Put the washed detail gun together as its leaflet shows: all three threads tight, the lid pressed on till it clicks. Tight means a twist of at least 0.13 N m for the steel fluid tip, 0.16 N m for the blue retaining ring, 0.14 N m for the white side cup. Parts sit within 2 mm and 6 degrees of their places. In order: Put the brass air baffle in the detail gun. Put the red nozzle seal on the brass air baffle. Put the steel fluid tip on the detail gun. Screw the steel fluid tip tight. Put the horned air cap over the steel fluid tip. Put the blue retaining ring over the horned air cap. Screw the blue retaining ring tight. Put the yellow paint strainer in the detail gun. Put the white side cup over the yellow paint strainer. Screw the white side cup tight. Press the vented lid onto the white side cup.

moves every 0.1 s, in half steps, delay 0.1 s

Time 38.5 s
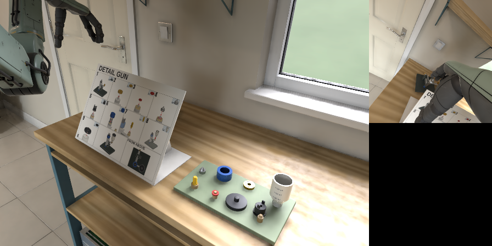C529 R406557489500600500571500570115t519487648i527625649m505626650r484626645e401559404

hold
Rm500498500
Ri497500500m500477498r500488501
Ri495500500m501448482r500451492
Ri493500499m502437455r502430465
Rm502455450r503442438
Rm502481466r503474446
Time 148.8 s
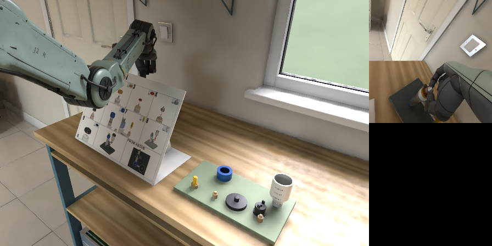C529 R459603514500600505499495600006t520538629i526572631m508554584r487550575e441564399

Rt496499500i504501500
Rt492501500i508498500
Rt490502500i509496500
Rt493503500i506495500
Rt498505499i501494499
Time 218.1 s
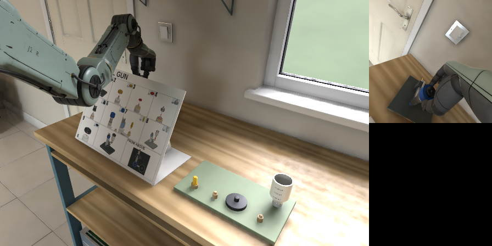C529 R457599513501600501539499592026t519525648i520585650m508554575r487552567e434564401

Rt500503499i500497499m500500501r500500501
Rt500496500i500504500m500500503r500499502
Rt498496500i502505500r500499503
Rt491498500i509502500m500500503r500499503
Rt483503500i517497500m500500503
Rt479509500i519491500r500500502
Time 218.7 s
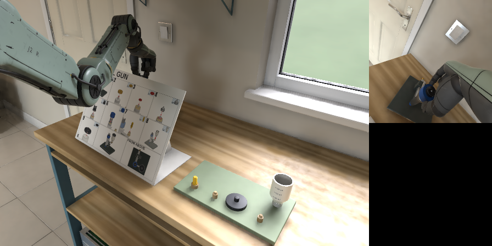C529 R457600513501600501539499592032t513521648i526589650m508554579r487551571e434564401

Rt485510500i514490500
Rt494510500i505491500m500500501r500500502
Rt503510500i498491499m500499502
Rt507510500i495491499
Rt507505501i495494499m500500501
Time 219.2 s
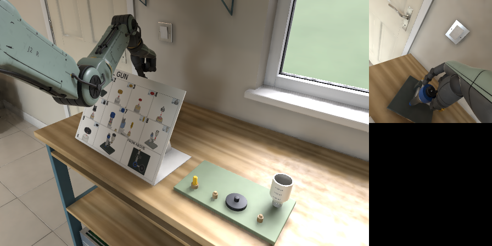C529 R457600513501600501539499592012t497534649i542577650m508553582r487551573e434564401

Rt507503500i494495498r500500501
Rt509502500i494496498
Rt511502499i492497498
Rt513502499i491497498m500500501
Rt514502499i490497498
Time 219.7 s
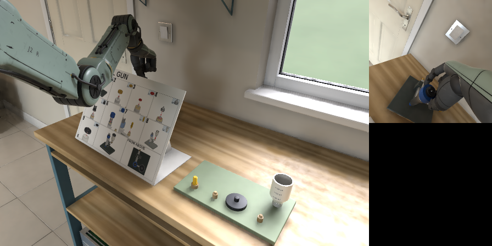C529 R458600513501600501539499592018t502530648i536581650m508554582r487551574e434564401

Rt514504499i490496498
Rt513505499i491494499
Rt510507499i493493499
Rt505499500i496501500
Rt502497500i498504500
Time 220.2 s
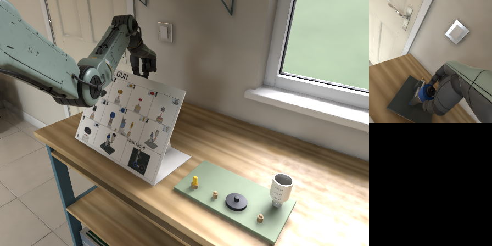C529 R458600513501600501539499592026t517524649i521585650m508554583r487551574e434564401

Rt501496500i500505500
R500500500t495498500i505503500
Rt486501500i514498500
Rt480507500i520493500
Rt482510500i518490500
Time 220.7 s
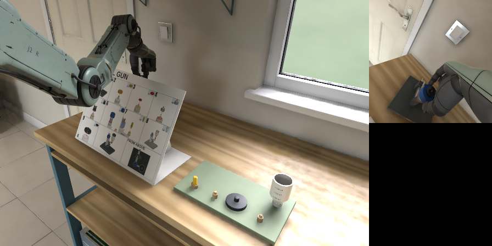C529 R457600513501600501539499592030t508522649i531588650m508554583r487551574e434564401

Rt491510500i509491500
Rt500510500i500491499
Rt506510500i495491499
Rt508507500i495493498
Rt507504500i495494499
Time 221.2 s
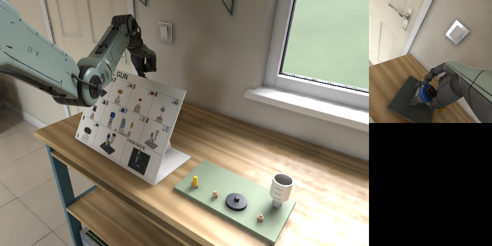C529 R457600513501600501539499592012t497534649i542577650m508554583r487551574e434564401

Rt508503500i494495498
Rt509502500i492497499
Rt511502499i491497498
Rt513502499i490497498
Rt514503499i490496498
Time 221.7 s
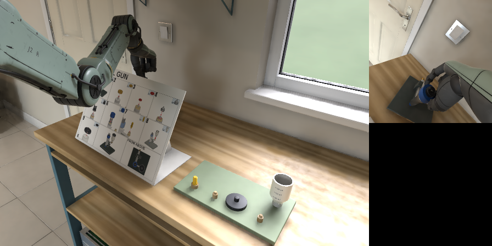C529 R458600513501600501539499592020t504529648i534582650m508554583r487551574e434564401

Rt513505499i490495498
Rt511507499i492494499
Rt506500500i495501500
Rt503498500i498503500
Rt502496500i500505500
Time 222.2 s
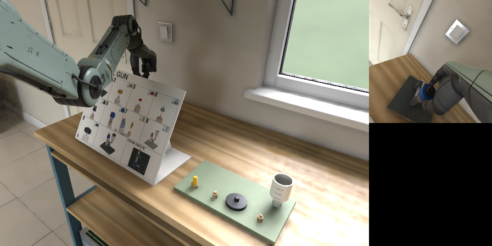C529 R458600513501600501539499592026t517524649i521585650m508554583r487551574e434564401

Rt498497500i502503500
Rt490499500i510500500
Rt481505500i517495500
Rt480510500i520491500
Rt487511499i513491499
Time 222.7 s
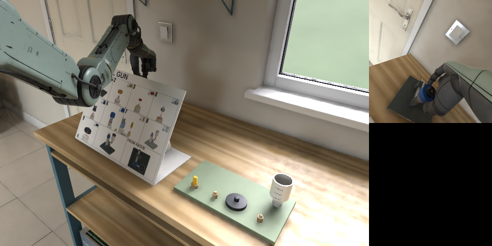C529 R457600513501600501539499592028t504523649i535586650m508554583r487551574e434564401

Rt497510499i504491499
Rt504509500i496491499
Rt506508500i494491499
Rt507505500i495494499
Rt508503500i495495499
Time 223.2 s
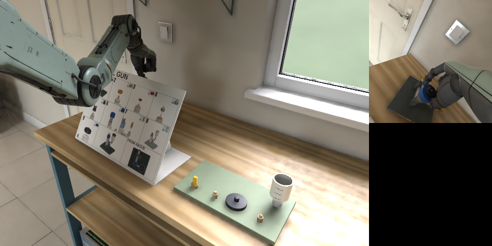C529 R457600513501600501539499592012t497534648i542576650m508554583r487551574e434564401

Rt509502500i493497498
Rt511502500i492498498
Rt512502499i490498498
Rt513503499i490497499
Rt513504499i490496499
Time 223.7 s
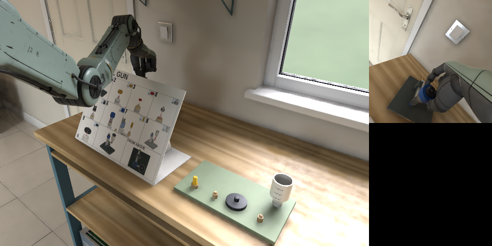C529 R458600513501600501539499592021t506528648i532583650m508554583r487551574e434564401

Rt512506499i491494499
Rt510507499
Rt505499500i497502500
Rt502496500i499505500
Rt500496500i501505500
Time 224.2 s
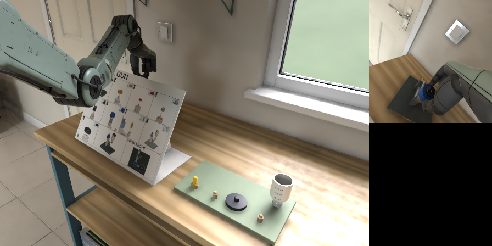C529 R458600513501600501539499592028t518523649i521586650m508554583r487551574e434564401

Rt493498500i507502500
Rt484503500i515497500
Rt479508500i519492500
Rt483510499i516491499
Rt493510499i507491499
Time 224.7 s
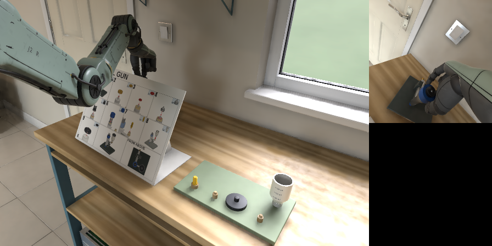C529 R457600513501600501539499592028t503523649i536586650m508554583r487551574e434564401

Rt502510500i499491499
Rt506510500i494491499
Rt507506500
Rt507504500i495495499
Rt508503501i494496499
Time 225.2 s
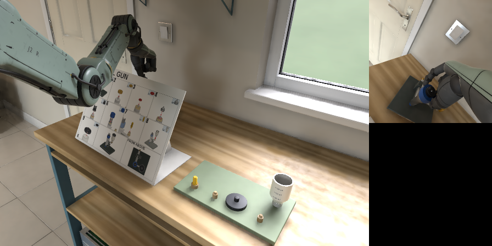C529 R457600513501600501539499592012t498534648i541577650m508554583r487551574e434564401

Rt510502500i493497498
Rt512502499i491497498
Rt513502499i490497498
Rt514504499i490496499
Rt513505499i491495499
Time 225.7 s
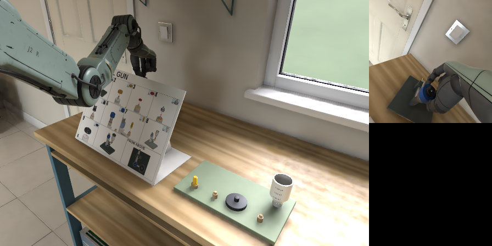C529 R458600513501600501539499592022t506527648i531583650m508554583r487551574e434564401

Rt511507499i493494499
Rt506500500i495501500
Rt503497500i498503500
Rt501496500i499505500
Rt497497500i504503500
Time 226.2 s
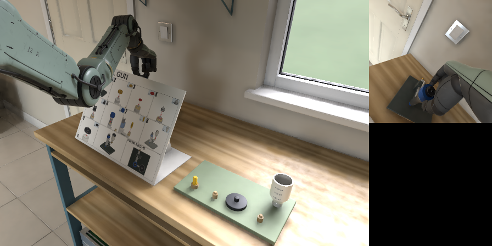C529 R458600513501600501539499592029t518522649i520587650m508554583r487551574e434564401

Rt488501500i512500500
Rt481506500i519494500
Rt480510500i519491500
Rt489510499i511490499
Rt498510500i501491499
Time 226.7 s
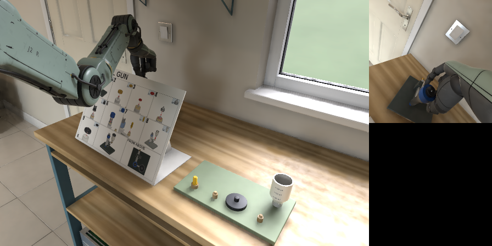C529 R457600513501600501539499592024t499526649i540584650m508554583r487551574e434564401

Rt505510500i496491499
Rt506509500i494492499
Rt507505500i495494499
Rt508503500i495495498
Rt510502500i494496498
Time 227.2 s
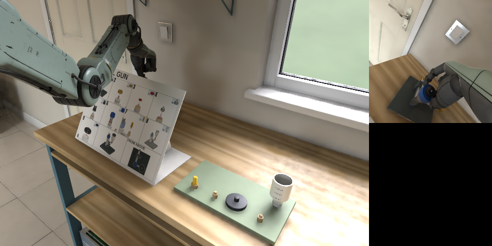C529 R457600513501600501539499592013t498534648i540577650m508554583r487551574e434564401

Rt511502500i491497498
Rt513502499i490498498
Rt514503499i489497498
Rt513504499i490495499
Rt512506499i492494499
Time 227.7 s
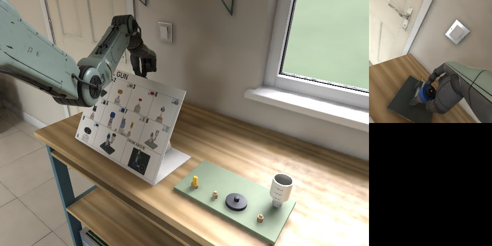C529 R458600513501600501539499592023t508527648i530584649m508554583r487551574e434564401

Rt509507499i494493499
Rt504498500i497502500
Rt502496500i499505500
Rt499496500i502504500
Rt492499500i509501500
